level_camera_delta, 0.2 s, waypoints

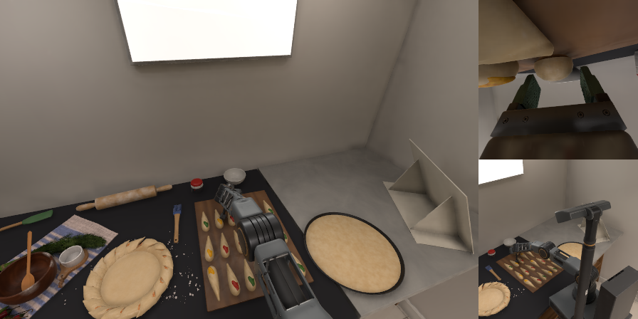R -35 692 773, 11 65 75, -99 1 13, 70. Base. Camera 739, 0 54 84, 100 0 0

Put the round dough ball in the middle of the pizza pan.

R500510500500500500500
